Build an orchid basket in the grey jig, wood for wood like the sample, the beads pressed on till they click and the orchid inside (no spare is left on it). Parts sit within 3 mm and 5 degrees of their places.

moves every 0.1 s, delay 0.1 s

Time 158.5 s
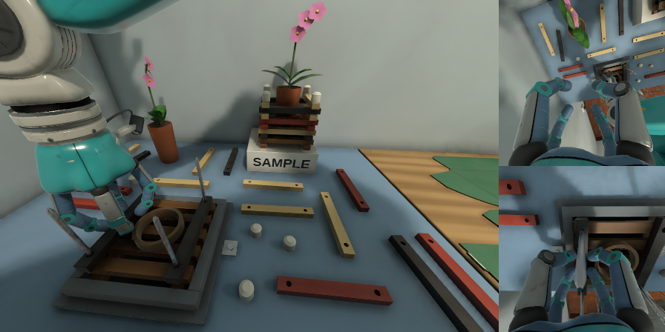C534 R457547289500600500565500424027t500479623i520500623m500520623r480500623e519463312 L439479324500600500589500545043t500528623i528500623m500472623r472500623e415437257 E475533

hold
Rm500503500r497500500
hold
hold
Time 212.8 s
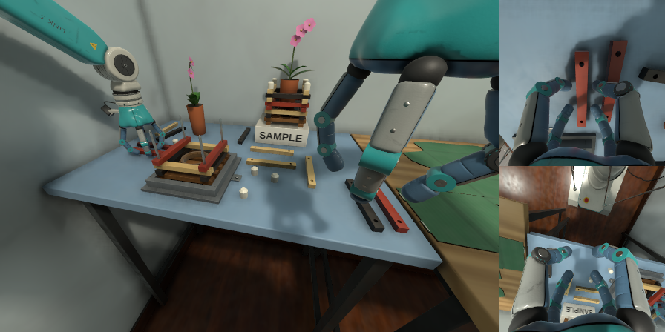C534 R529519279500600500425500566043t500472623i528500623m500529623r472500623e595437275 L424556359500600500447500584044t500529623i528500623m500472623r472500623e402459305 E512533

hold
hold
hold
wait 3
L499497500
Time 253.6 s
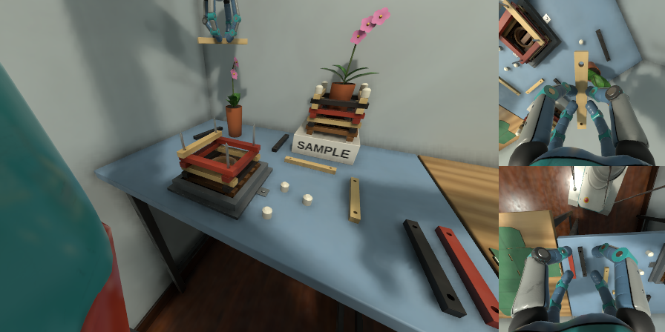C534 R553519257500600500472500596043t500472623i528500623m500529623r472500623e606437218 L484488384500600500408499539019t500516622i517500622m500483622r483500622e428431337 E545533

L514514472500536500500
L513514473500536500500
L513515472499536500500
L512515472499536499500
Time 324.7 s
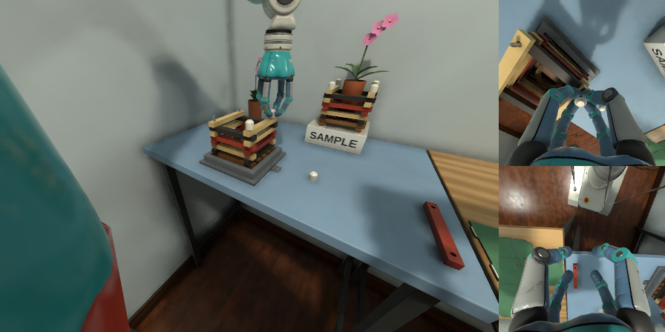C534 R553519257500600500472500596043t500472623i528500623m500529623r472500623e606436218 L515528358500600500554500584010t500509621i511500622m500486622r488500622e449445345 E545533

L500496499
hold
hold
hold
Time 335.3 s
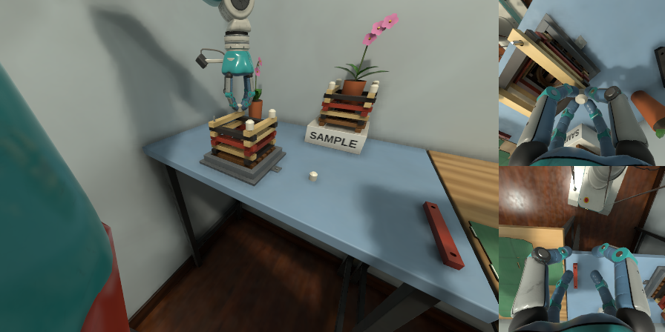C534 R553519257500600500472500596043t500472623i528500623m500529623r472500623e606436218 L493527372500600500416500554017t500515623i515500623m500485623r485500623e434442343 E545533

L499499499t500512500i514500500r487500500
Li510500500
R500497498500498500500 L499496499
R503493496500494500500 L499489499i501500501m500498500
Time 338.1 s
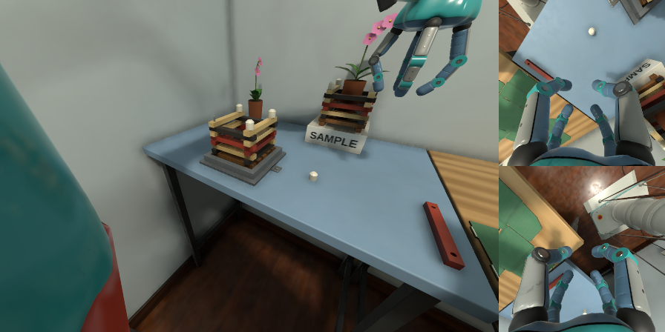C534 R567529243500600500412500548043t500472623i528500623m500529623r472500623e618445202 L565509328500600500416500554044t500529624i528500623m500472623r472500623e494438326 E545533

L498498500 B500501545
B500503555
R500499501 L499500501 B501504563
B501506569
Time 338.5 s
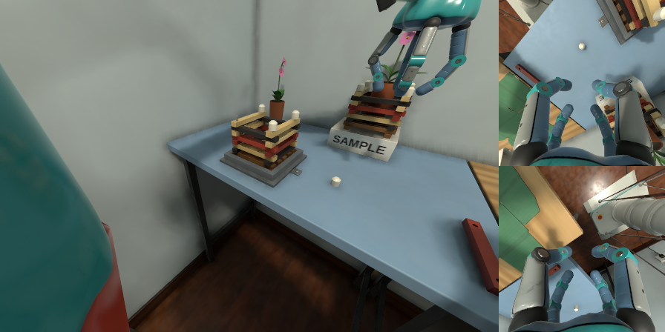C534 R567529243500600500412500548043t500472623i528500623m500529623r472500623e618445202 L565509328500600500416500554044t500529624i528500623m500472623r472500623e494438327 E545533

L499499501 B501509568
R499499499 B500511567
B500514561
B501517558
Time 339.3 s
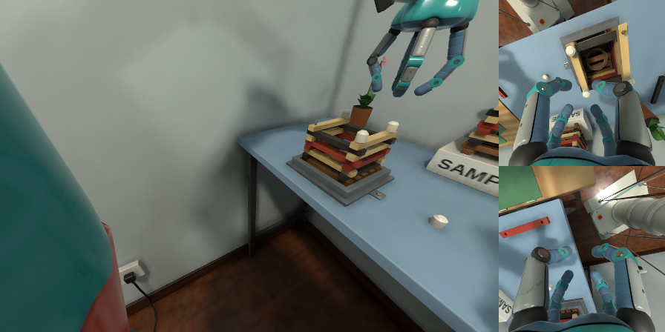C534 R566529243500600500412500548043t500472623i528500623m500529623r472500623e618445202 L565510329500600500416500554044t500529624i528500623m500472623r472500623e494438326 E545533

B508524516
B517525521
B527526521
B536526529
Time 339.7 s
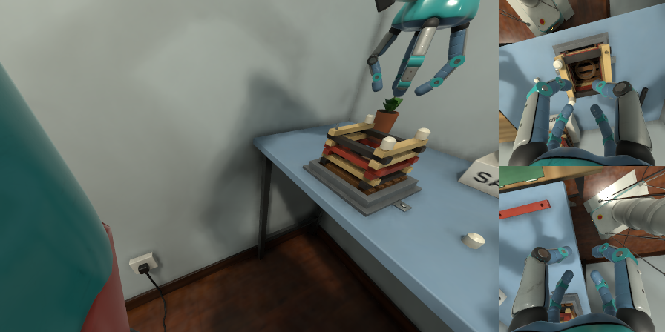C534 R567529244500600500412500548043t500472623i528500623m500529623r472500623e618445203 L565509329500600501416500554044t500529624i528500623m500472623r472500623e495438327 E545533

B543527540
B546528545
B546529546
B543530540
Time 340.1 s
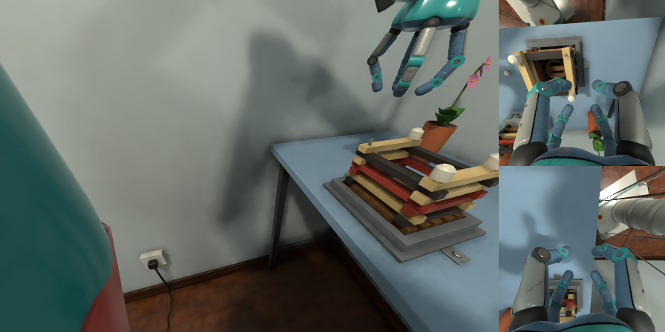C534 R567529243500600500412500548043t500472623i528500623m500529623r472500623e618445203 L565509329500600500416500554044t500529624i528500623m500472623r472500623e494438327 E545533

B538532530
B530533517
B521534503
L499497497
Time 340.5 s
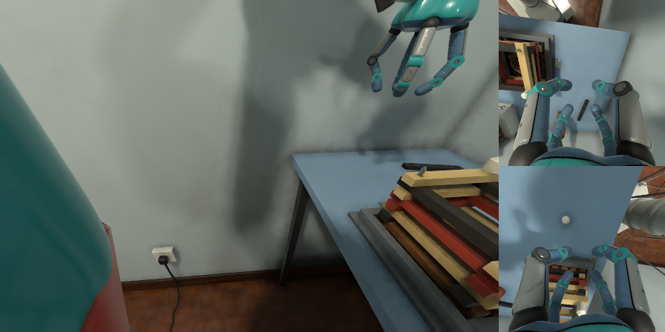C534 R566529243500600500412500548043t500472623i528500623m500529623r472500623e617445202 L565510329500600500416500554044t500529624i528500623m500472623r472500623e494438326 E545533

hold
hold
hold
hold
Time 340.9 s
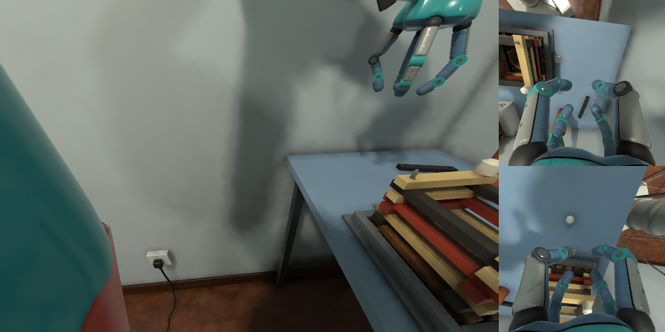C534 R566529243500600500412500548043t500472623i528500623m500529623r472500623e618445203 L565509328500600501416500554044t500529624i528500623m500472623r472500623e494438327 E545533

hold
hold
hold
hold
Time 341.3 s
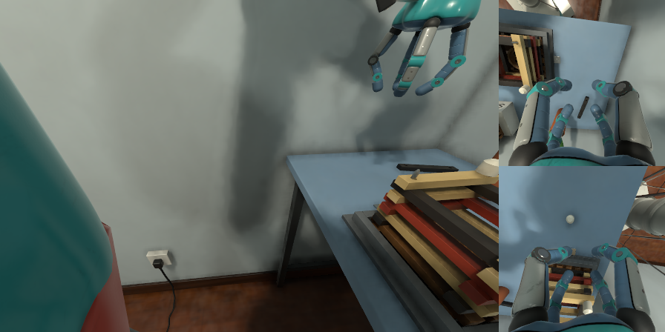C534 R566529243500600500412500548043t500472623i528500623m500529623r472500623e618445203 L565509328500600500416500554044t500529624i528500623m500472623r472500623e494438327 E545533

hold
B500500500 E497500
E483500
E456500
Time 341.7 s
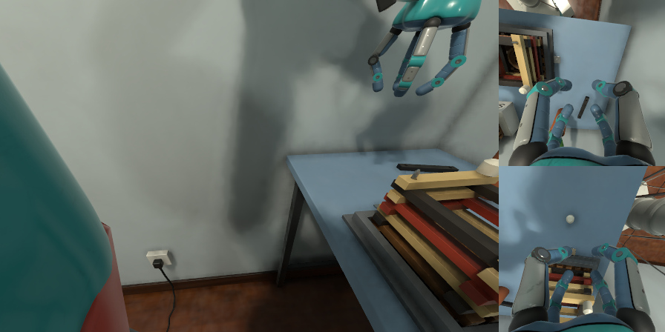C534 R567529244500600500412500548043t500472623i528500623m500529623r472500623e618445203 L565509328500600500416500554044t500529624i528500623m500472623r472500623e494438326 E545533

E423500
E393500
E369500
E355500
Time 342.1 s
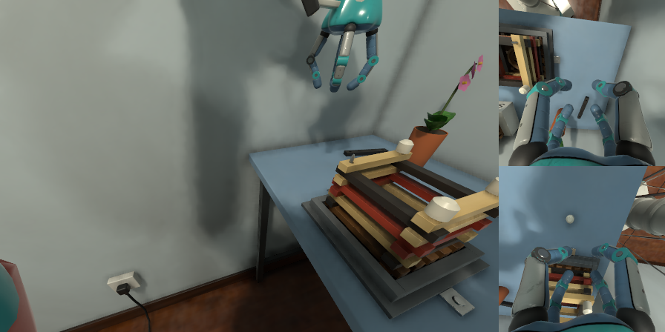C534 R560529260500600500403500522043t500472623i528500623m500529623r472500623e620445235 L535509342500600500404500528044t500529624i528500623m500472623r472500623e467438320 E529533

E352500
E360500
E377500
E405500
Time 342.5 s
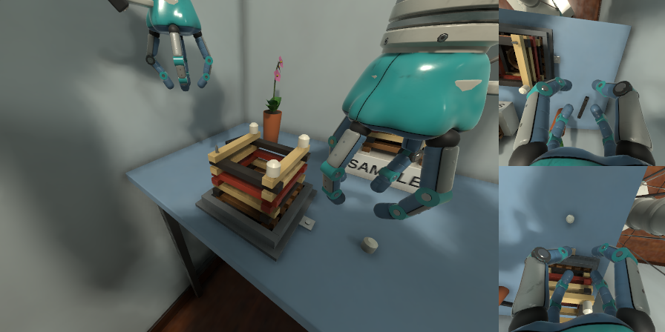C534 R529529288500600500408500460043t500472623i528500623m500529623r472500623e593445303 L461509338500600500406500465044t500529624i528500623m500472623r472500623e419438281 E492533

E440500
hold
hold
hold
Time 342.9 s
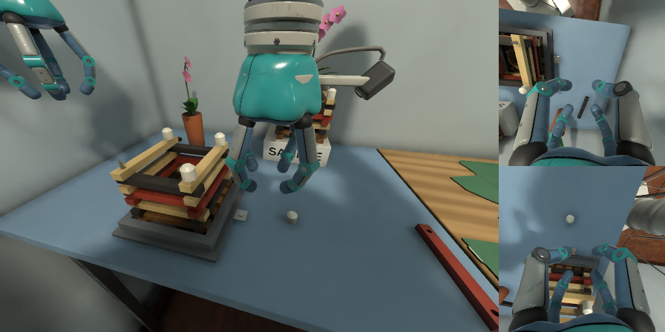C534 R508529293500600500427500432043t500472623i528500623m500529623r472500623e563445328 L427509318500600500423500437044t500529624i528500623m500472623r472500623e406438250 E473533

hold
hold
hold
R504500501500501500500
R509503503500503500500
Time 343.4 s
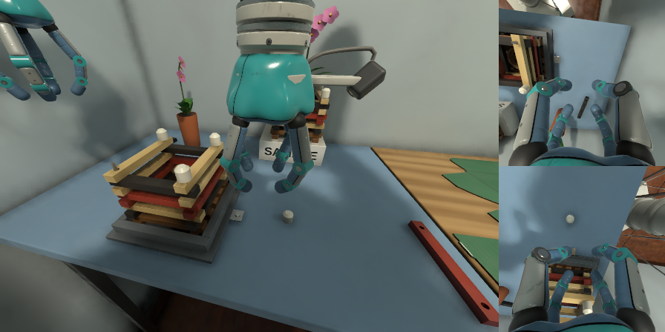C534 R507529293500600500427500431043t500472623i528500623m500529623r472500623e562445329 L426509317500600500423500436044t500529624i528500623m500472623r472500623e406438249 E473533

R515515507500506500500
R520527510500508500500
R521531509500508500500
R519530508500508500500
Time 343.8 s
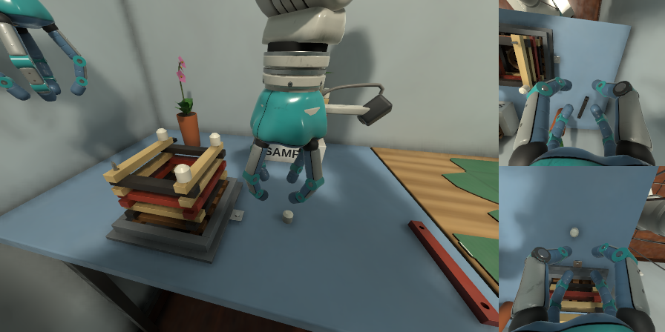C534 R514538296500600500421500439043t500472623i528500623m500529623r472500623e568450331 L426509317500600500423500436044t500529624i528500623m500472623r472500623e406438249 E473533

R513524505500506500500
R506515502
R502507500501501500500
hold
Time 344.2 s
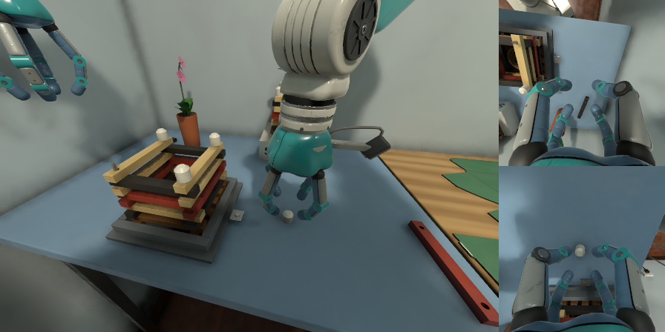C534 R519548298500600500417500444043t500472623i528500623m500529623r472500623e572457332 L426509317500600500423500436044t500529624i528500623m500472623r472500623e406438249 E473533

hold
hold
R503507500t500509500i493500500m500492500r508500500
R505516501t500512500i489500500m500488500r512500500
R504516501t500513500i489500500m500488500r512500500
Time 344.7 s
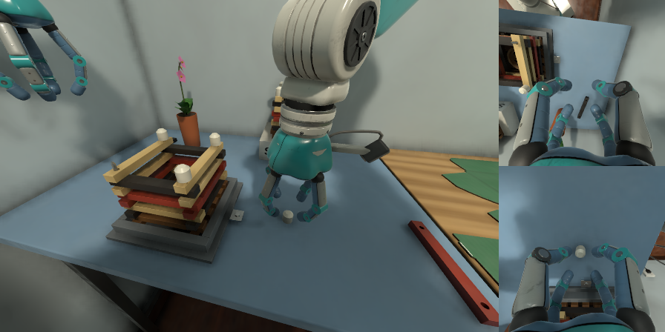C534 R519549299500600500417500444040t500474623i527500623m500527623r473500623e572459332 L426509317500600500423500436044t500529624i528500623m500472623r472500623e406438249 E473533

R502511500t500509500i488500500m500488500r512500500
R500506499t500506500i495500500m500494500r506500500
Ri495500500m500494500r505500500
Rt500506496i492500496m500490495r509500495
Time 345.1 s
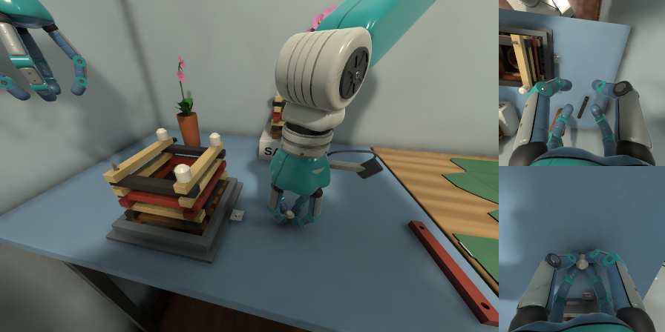C534 R520555299500600500417500444015t500486624i515500623m500515624r486500624e572463332 L426509317500600500423500436044t500529624i528500623m500472623r472500623e406438249 E473533

Rt500516490i478500487m500476485r523500486
Rt500523484i470500477m500468475r531500476
Rt500522486i471500479m500469477r529500478
Rt500523484i470500477m500468475r530500476
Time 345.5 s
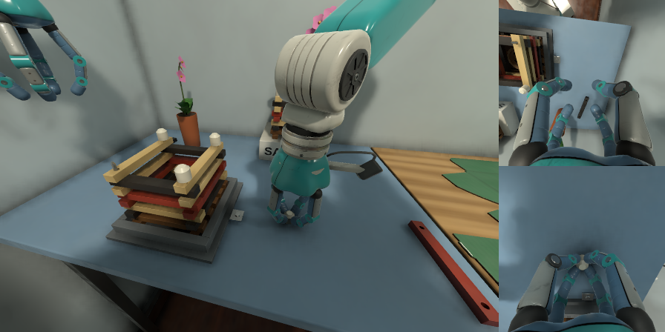C534 R520555299500600500417500444011t500488623i513500622m500513623r488500623e572463332 L426509317500600500423500436044t500529624i528500623m500472623r472500623e406438249 E473533

Rt500524483i469500475m500467473r532500474
Rm500466472
Ri468500475
Rt500525482i468500474m500465471r533500473
R500494499
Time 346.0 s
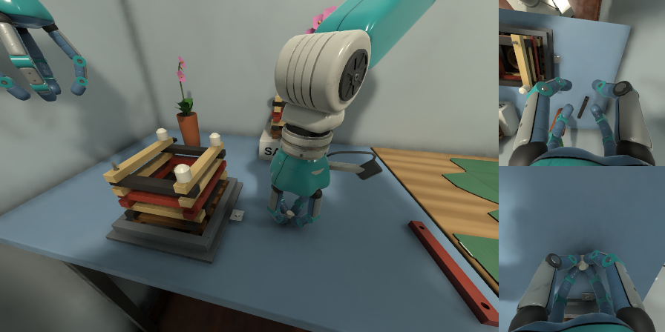C534 R520555299500600500417500444011t500488622i513500622m500513623r488500622e572463332 L426509317500600500423500436044t500529624i528500623m500472623r472500623e406438249 E473533

R499487499
R494473499e497480498
R487462499e495471498
R478458498e488471497
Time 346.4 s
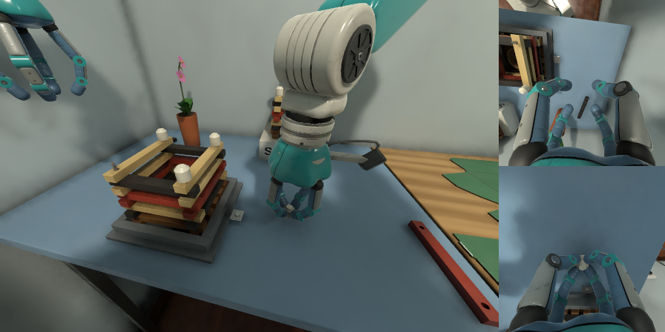C534 R519549299500600500417500444011t500489622i513500622m500513623r488500622e572459332 L426509317500600500423500436044t500529624i528500623m500472623r472500623e406438249 E473533

R470458498e480474496
R464460498499500500500e475477495
R461463498
R459467497
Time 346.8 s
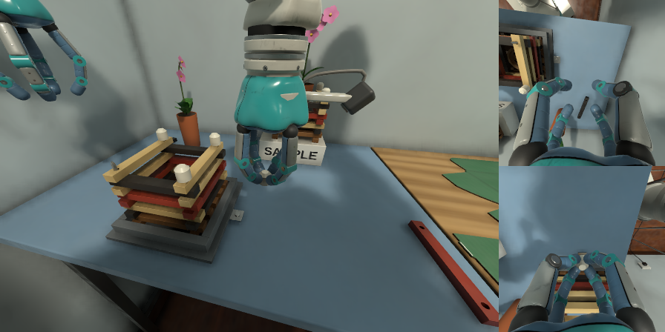C534 R506532298500600500417500445011t500489622i513500622m500513623r488500622e564447330 L426509317500600500423500436044t500529624i528500623m500472623r472500623e406438249 E473533

R458471497
R455474498
R453478498
R451484497e460498487
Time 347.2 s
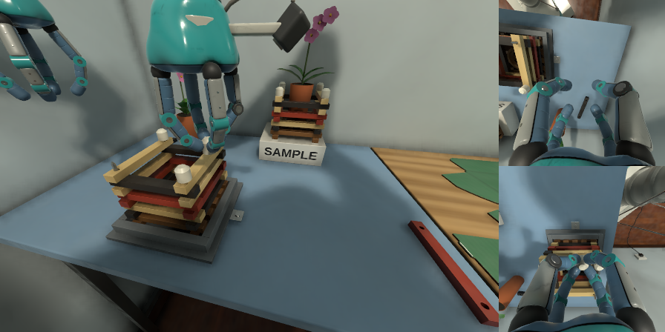C534 R487519298500600500417500444011t500489622i513500622m500513623r488500622e549442326 L426509317500600500423500436044t500529624i528500623m500472623r472500623e406438249 E473533

R450490498e459501485
R452499498e460508485
R457506498e463513485
R470510499e474514489
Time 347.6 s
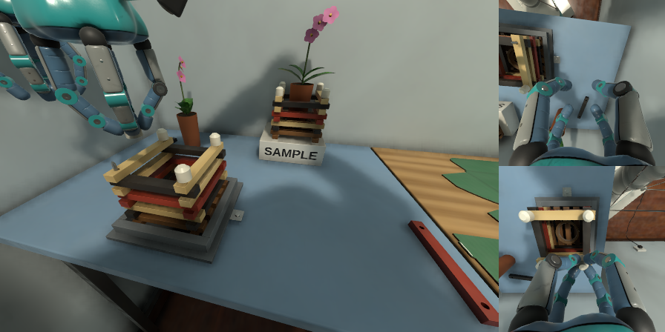C534 R465515297501600500417500445011t500489622i513500622m500513623r488500622e531443320 L426509317500600500423500436044t500529624i528500623m500472623r472500623e406438249 E473533

R483510499e485509493
R494506499e495505498
R499502499
hold
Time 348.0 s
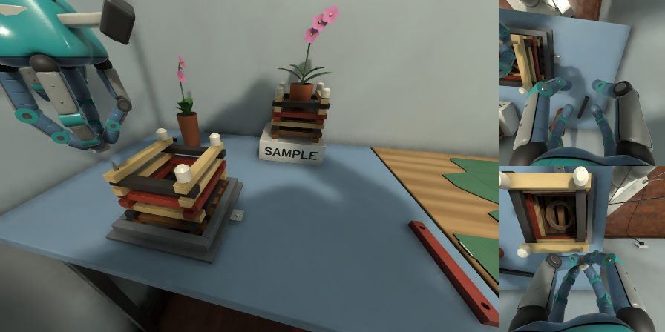C534 R456519296500600500417500444011t500489622i513500622m500513623r488500622e523447316 L426509317500600500423500436044t500529624i528500623m500472623r472500623e406438249 E473533

hold
R502499499
R504500499
R505501499
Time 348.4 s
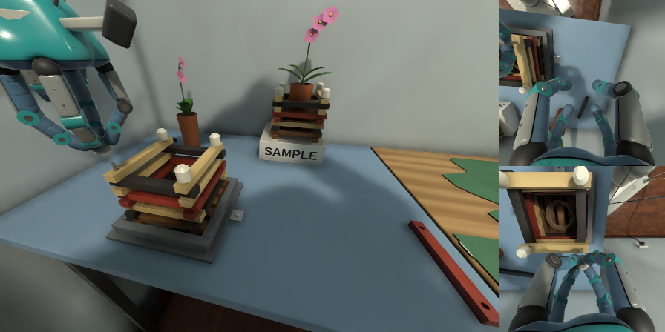C534 R456520296500600500417500444011t500489622i513500622m500513623r488500622e523448316 L426509317500600500423500436044t500529624i528500623m500472623r472500623e406438249 E473533

R504502499
R502503500
R501503500
R500503499
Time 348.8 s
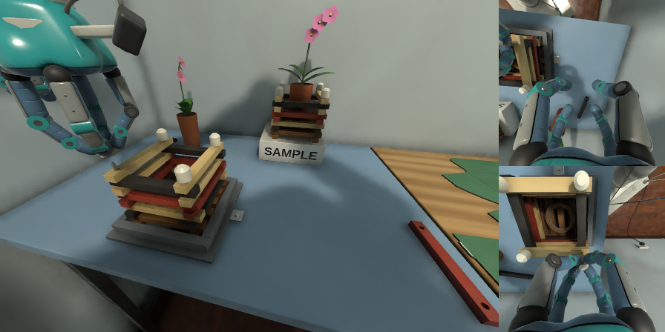C534 R457521296500600500417500445011t500489622i513500622m500513623r488500622e524448317 L426509317500600500423500436044t500529624i528500623m500472623r472500623e406438249 E473533

R500504499
R501504499
R501503499
R500503499
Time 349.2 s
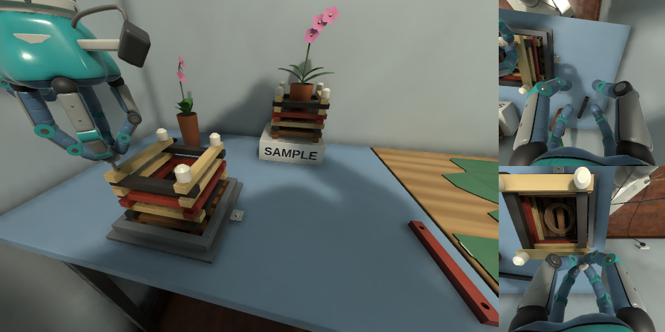C534 R457523296500600500417500444011t500489622i513500622m500513623r488500622e524449317 L426509317500600500423500436044t500529624i528500623m500472623r472500623e406438249 E473533

R500502499
R501501499i468500475m501465470
hold
hold
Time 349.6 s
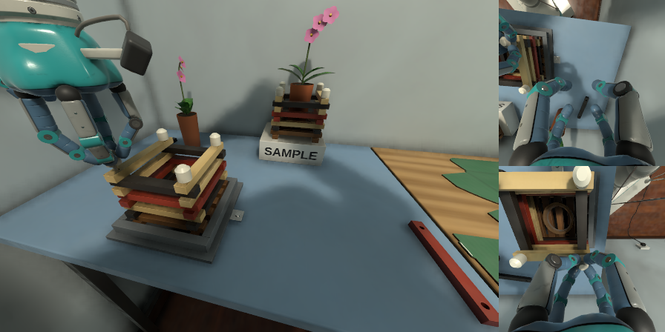C534 R457525296500600500417500444011t500489622i513500622m500513623r488500622e524450317 L426509317500600500423500436044t500529624i528500623m500472623r472500623e406438249 E473533

R501502499
R501505500
R501506500
R501506499
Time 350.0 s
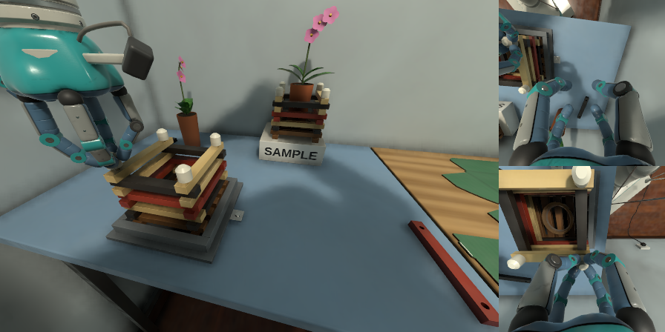C534 R457526296500600500417500444011t500489622i513500622m500513623r488500622e524451317 L426509317500600500423500436044t500529624i528500623m500472623r472500623e406438249 E473533

R502506499
R502508499i468500474m501465469
hold
Rt500526481i467500474m501464469r534500472
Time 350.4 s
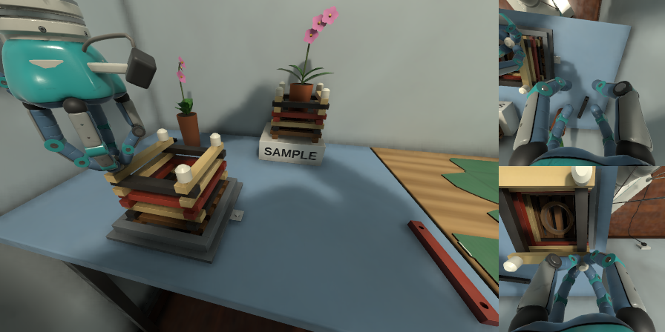C534 R457527296499600500417500445010t500489622i512500622m500513622r488500622e523452317 L426509317500600500423500436044t500529624i528500623m500472623r472500623e406438249 E473533

R502502499t500526480i466500472m501463467r535500470
R502498499
R502496499
R502495499m501463466
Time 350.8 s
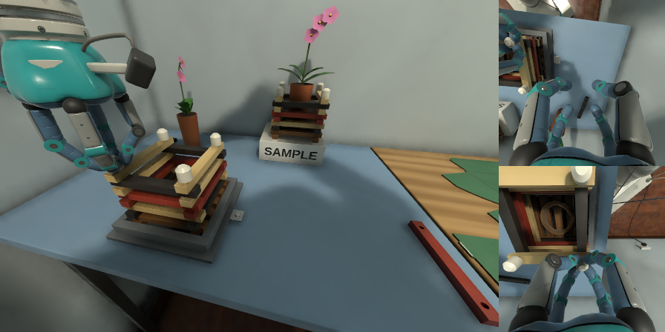C534 R457527296500600500417500444010t500489622i512500621m500513622r488500622e523452317 L426509317500600500423500436044t500529624i528500623m500472623r472500623e406438249 E473533

R501495499m501463466
Rm501463466
Rm501463466
hold
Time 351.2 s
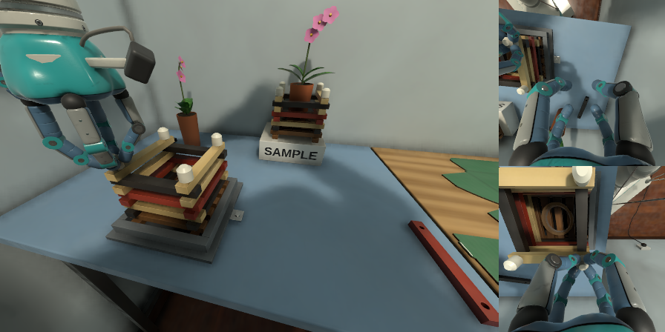C534 R458526296500600500417500444010t500488622i513500622m500513622r488500622e523451317 L426509317500600500423500436044t500529624i528500623m500472623r472500623e406438249 E473533

hold
R501498499t500520487i474500482m501471479r527500481
R501499499t500506497i491500496m500490495r509500496
Rt500499500i501500500m500501500r499500500
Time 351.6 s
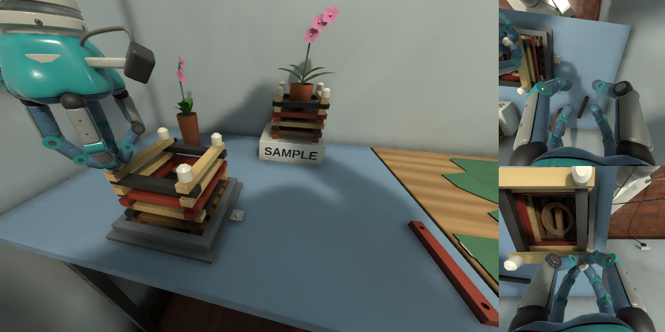C534 R458526296500600500417500444011t500488622i513500622m500513623r488500622e524451317 L426509317500600500423500436044t500529624i528500623m500472623r472500623e406438249 E473533

Rt500498500i502500500m500502500r498500500
Rt500497499i503500499m500502499r498500499
Rt500496499i504500499m500503499r496500499
Rt500487500i513500500m500512499r486500499
